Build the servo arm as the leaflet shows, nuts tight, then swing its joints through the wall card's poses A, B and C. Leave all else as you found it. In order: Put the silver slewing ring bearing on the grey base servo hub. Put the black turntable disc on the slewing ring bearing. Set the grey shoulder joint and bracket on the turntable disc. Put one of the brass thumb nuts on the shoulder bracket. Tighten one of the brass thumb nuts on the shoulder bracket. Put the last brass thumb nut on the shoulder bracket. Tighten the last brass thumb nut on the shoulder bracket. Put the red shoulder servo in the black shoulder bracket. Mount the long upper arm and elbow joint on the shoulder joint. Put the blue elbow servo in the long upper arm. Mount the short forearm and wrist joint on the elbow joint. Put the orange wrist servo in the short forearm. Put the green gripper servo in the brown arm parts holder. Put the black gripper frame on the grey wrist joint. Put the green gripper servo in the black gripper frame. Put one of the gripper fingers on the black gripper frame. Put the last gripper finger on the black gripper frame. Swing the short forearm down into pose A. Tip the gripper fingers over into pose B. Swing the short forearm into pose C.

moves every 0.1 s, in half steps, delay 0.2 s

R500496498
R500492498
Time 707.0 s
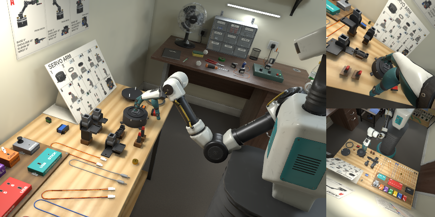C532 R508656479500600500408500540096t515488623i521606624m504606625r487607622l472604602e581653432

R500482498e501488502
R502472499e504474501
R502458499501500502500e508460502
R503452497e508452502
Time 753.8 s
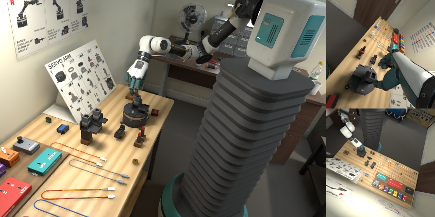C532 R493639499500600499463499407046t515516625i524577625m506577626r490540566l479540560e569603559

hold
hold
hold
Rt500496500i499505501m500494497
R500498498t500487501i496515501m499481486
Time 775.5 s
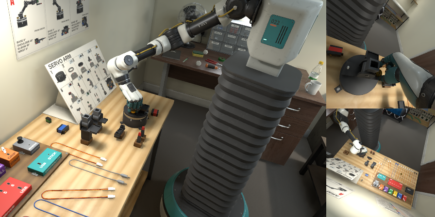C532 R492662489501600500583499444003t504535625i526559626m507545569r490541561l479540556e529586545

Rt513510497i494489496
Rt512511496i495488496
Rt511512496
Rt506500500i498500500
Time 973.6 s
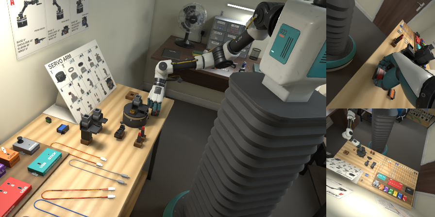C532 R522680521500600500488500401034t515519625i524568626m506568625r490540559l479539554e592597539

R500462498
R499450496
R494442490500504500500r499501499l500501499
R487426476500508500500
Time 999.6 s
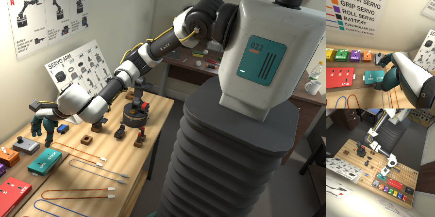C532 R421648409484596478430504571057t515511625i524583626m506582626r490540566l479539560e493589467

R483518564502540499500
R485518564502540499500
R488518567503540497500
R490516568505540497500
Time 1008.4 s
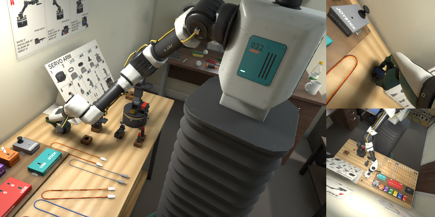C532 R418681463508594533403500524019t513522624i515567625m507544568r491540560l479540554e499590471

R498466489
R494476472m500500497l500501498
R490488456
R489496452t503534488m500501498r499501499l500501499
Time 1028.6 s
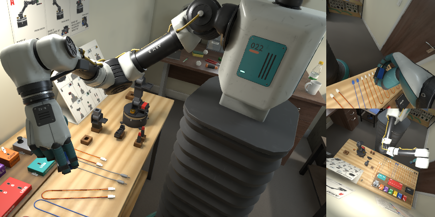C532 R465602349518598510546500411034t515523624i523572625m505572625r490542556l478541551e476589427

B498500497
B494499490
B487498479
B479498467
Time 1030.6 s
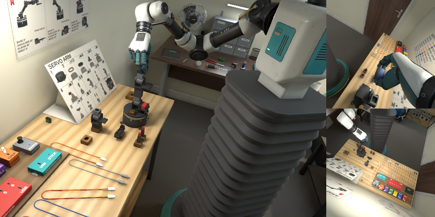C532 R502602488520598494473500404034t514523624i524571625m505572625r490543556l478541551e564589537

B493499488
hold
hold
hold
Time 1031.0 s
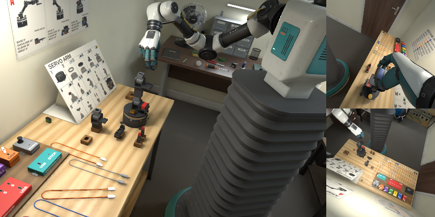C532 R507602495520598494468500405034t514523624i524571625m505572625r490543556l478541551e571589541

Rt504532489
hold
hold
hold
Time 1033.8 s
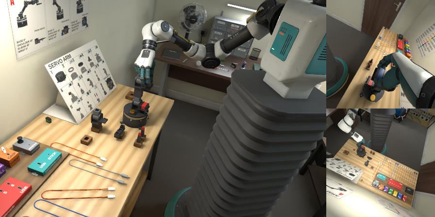C532 R505624495520598493469499405034t516522624i524571625m506571624r490543556l478541551e576597535

R500498498500500500500
hold
hold
hold
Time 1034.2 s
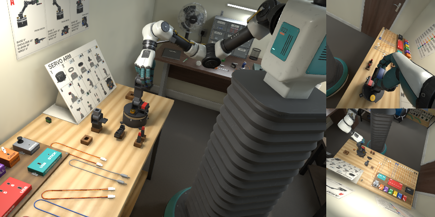C532 R505624495520598492469498405034t516522624i524571625m505571624r490543556l478541551e576596535

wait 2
R502498499
R502492499502500499500
R502486499
R500486498
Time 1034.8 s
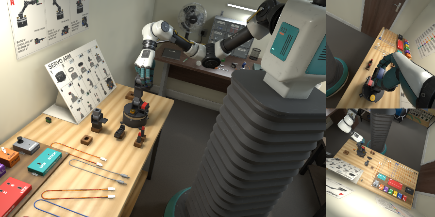C532 R505623495520598492469499405034t516522624i524571625m505571624r490543556l478541551e576596535

Rt502532489m500486496
hold
R502496499
hold
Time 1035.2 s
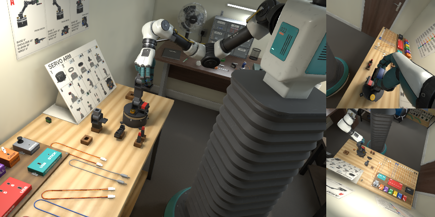C532 R505622495521598493469500405034t515522624i524571625m506571625r490543556l478541551e575596535

R502498499
R502502499498500500500
R502506500
R502508500
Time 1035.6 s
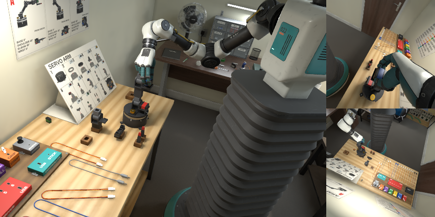C532 R505622495521598493469499405034t515523624i524571625m506572625r490543556l478541551e576596536

R502508499
R502508499
R502510499
R502514499i498482495m500484494
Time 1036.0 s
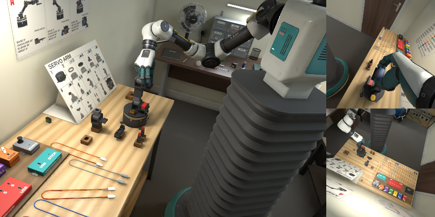C532 R505624495520598492469499405034t515523624i524572625m506572625r490543556l478541551e576596535

R500496498
hold
hold
hold
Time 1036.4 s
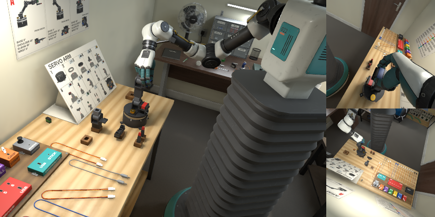C532 R505623495521598493469499405034t515523624i524572626m506572625r490543556l478541551e576596535

hold
R502498499
R502500499
R502502499
hold
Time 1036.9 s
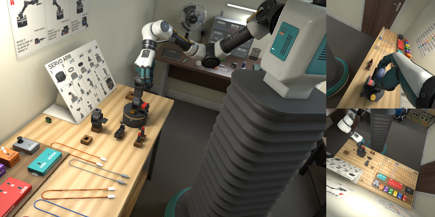C532 R505623495521598492469499405034t516523624i524572626m506572625r490543556l478541551e576596535

R502504499
hold
R502502499
R502498499
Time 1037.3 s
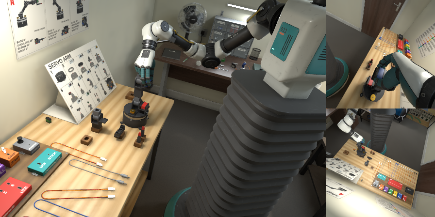C532 R505624495521598492469499405034t516523624i524572626m506572625r490543556l478541551e576596535

R500500500
R502500500
R505496497
R505498497
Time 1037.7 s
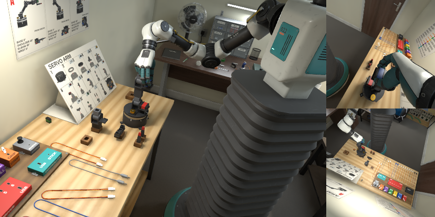C532 R505624495521598492469499405034t516523624i524572626m506572625r490543556l478541551e576596536

hold
R501496496
R501498496
R499500496
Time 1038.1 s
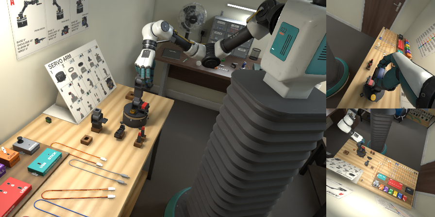C532 R505623495521598492469499405034t515523624i524572626m506572625r490543556l478541551e576596536

R501502496
R500502498
R502502499
R502504499
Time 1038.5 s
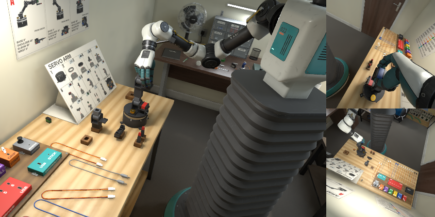C532 R505624495521597492469499405034t515523624i524572625m506572625r490543556l478541551e576597535

R502506499
R502506500498498501500
R502506500
R502508500496500501500
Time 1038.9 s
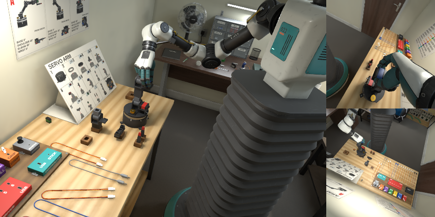C532 R505625495520598492469498405034t515523624i524571625m507572625r490543556l478541551e576597535

R502508500495500503500
R502508500495500503500
hold
R502506499498500501500
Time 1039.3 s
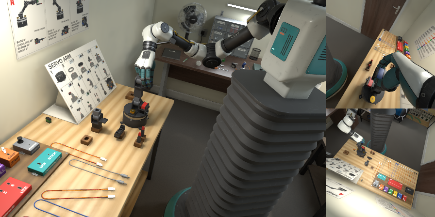C532 R505625495518598488470494405034t516522624i524571625m507571625r490543556l478541551e578596537

R499498498500500500500
hold
hold
hold
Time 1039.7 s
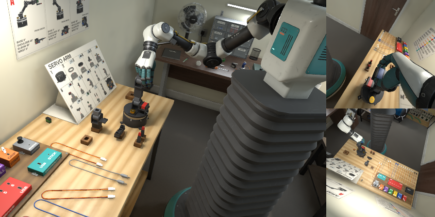C532 R505625495518598488470494405034t516523624i524572625m507572625r490543556l478541551e577596537

hold
Rt501524494i499487497m499488497
Rt500508498i500496499m499496499
Rt500499500i500501500m500501500
Rt500497500i500503500m500503500
Rt500495500i500505500m501505500
Rt499488500i499512500m500512500r500498503l500499501
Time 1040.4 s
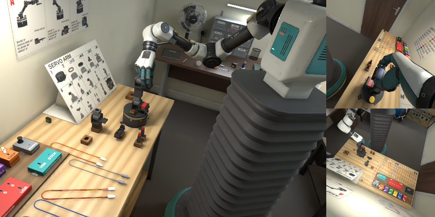C532 R505625495517598488470494405040t516519624i524574626m506574625r490543556l478541551e578596537

Rt499490500i499508500m500509500r500497504l501498505
R502498499t499494500m500504500r500498507l500499504
Rt500499500r500499506l500499503
Rt500501500r500500506l500500502
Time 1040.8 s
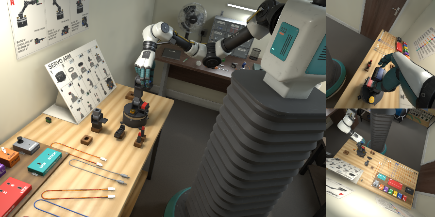C532 R505625495517598488470494405059t515510624i523583626m507583625r490540560l478540555e578596538

Rr500500506
Rr500500506l501500502
Rr500500507
Rr499501506l500500502
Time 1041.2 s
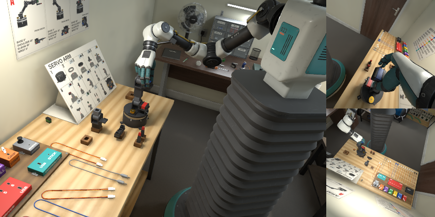C532 R505624495516598488470493405057t515511624i523583626m507583625r490540565l478539557e578596538

Rl500500502
hold
R503494497
R503474497r500501503
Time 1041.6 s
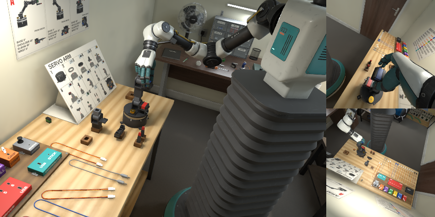C532 R505624495516598488470493405057t515511624i523583626m507583625r490540568l478539559e578596538

R499456494500504498500
R496446491499512498500r501499498
R492454482499520498500r501499497
R483470469499528498500r500500498
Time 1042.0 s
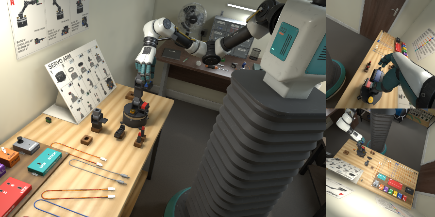C532 R504616494517598487465493407057t515511624i523583626m507582625r490540569l478539560e577593540

R472488461499532498500r500500497
R463502456497536497500r500500498
R459512457497538497500
R455518463497540497500
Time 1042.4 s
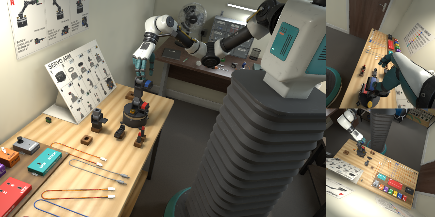C532 R499614488516597482447493415057t515511624i523583626m507582625r490540566l479539560e575597534

R454520468499540498500
R451522472499540498500
R451524474499540498500
R450526478499540498500
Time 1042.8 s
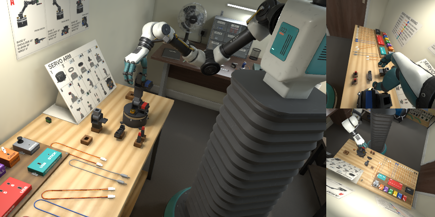C532 R489619481513596476426493433057t515511624i523583626m507582625r490540566l479539560e574602521

R451526480499538498500
R449526482499540498500
R448526484499540498500
R450526486499540498500
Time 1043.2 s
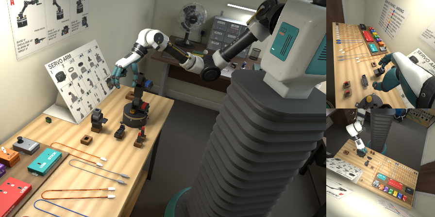C532 R478624477508595471410494456057t515511624i523583626m507582625r490540566l479539560e571604509

R449526488498540500500
R449528488498540500500
R449528488499540498500
R451530490499540498500
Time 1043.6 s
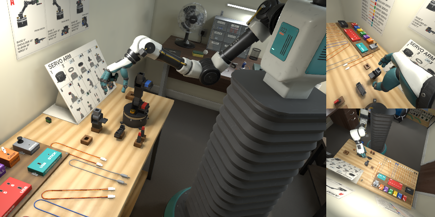C532 R467631475502595468402496483057t515511624i523583626m507582625r490540566l479539560e568603499

R453532491499540498500
R457536490499540498500
R465542492499538498500
R477550494500534498500
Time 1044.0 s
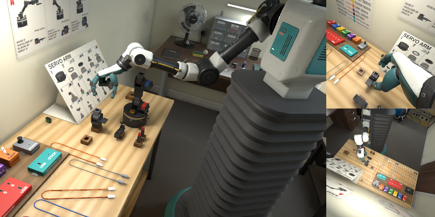C532 R457637473496594466400499510057t515511624i523583626m507582625r490540566l479539560e564599491

R488550497500524500500
R496548499
R500534500
R502516499
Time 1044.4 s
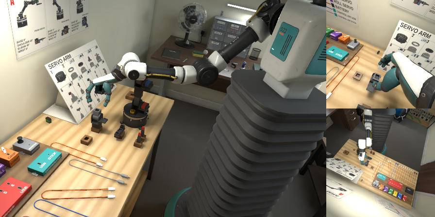C532 R453648472491594467404500526057t515511624i523583626m507582625r490540566l479539560e562597486

hold
hold
hold
hold
hold
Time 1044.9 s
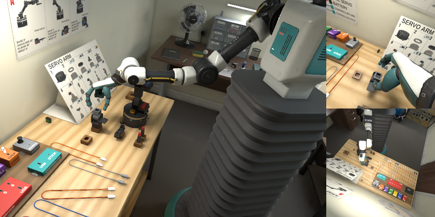C532 R453650472491594467404500527057t515511624i523583626m507582625r490540566l479539560e561597486

R502496500
hold
hold
R502496500
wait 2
R504510499
R504526499500502500500
R504538499
R502536499
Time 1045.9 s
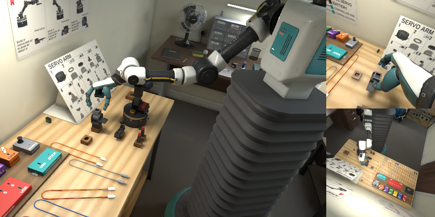C532 R453653472491594467404500527057t515511624i523583626m507582625r490540566l479539560e561597486

R502534499
R502528499500500500500
R502516499
hold
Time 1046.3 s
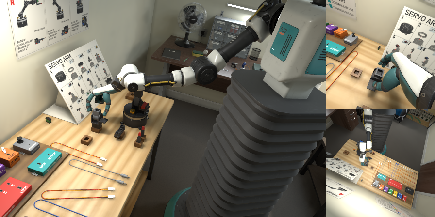C532 R453661472491594467404500527057t515511624i523583626m507582625r490540566l479539560e559595486

hold
Rt500506500i500494500m499494500
Rt500512500i500488500m499488500
Rt500512500i500488500m500488500
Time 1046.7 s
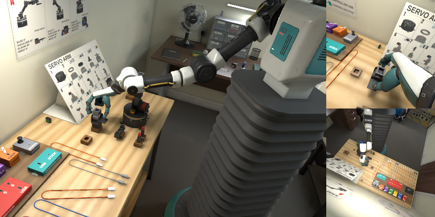C532 R453662472491594467404500527055t515512624i523582626m507581625r490540566l479539560e559594486

Rt500511500i500488500m500488500
Rt500506500i500489500
Rt501510498i500495499m500495498r500501499l500500499
Rt502523493i499492496m500491495r500500497l501500497
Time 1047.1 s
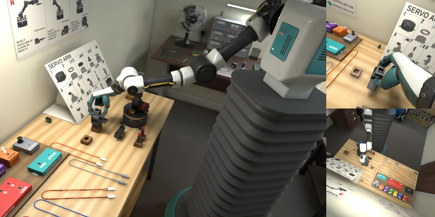C532 R453661472491594467404500527034t515520625i524569626m506569626r490540566l479539560e559594486

Rt503534488i498488495m499487493
Rt503531489i498486495r500500497l501500497
Rt503532489i498482495m499483494r500500497l500500498
Rr500500497l500500498
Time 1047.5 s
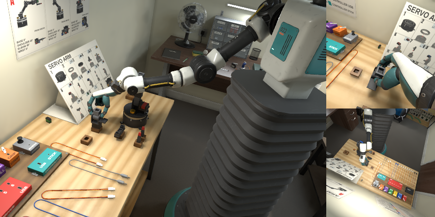C532 R453662472491594467404500527032t515523624i523570625m506570625r490540563l479539557e559594486

Rr500500497l500500498
hold
Rr500501497l500501498
R502488499
R502474499
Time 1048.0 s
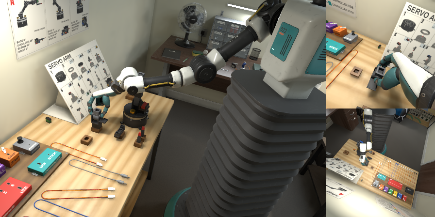C532 R453662472491594467404500527032t515523624i524570625m506570625r491540559l479540554e559594485

R504460499r499501499l500501498
R506452501
R508440508
R516424518r500501499
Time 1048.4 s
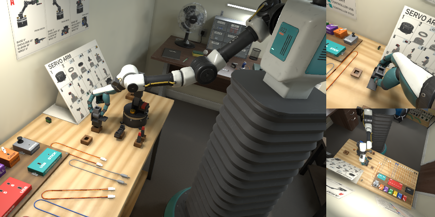C532 R454657472491594467404500527032t515523624i524570625m506570625r490541557l478541552e561597486

R526412529500502500500
R534404537
R540402540
R541400543
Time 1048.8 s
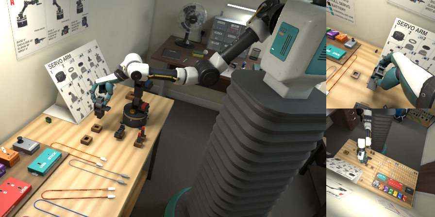C532 R458640478490594467404500529032t515523624i524569625m506570625r490542556l478541551e567601491

R543402543
R546402542500502500500
R550404541
R552404539
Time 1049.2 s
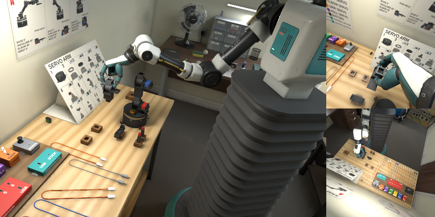C532 R465623485490594467404499529032t515523624i524569625m506570625r490542556l478541551e571604499

R557406538500502498500
R562408535
R564412534
R567420530
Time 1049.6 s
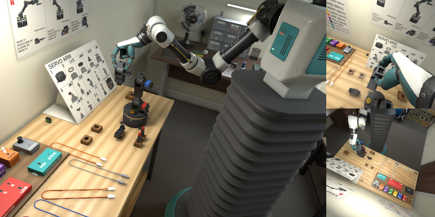C532 R476604493489594467405499531032t515523624i524569625m506570625r490542556l478541551e572604510

R563434527
R555450521
R544474515499502498500
R535492508
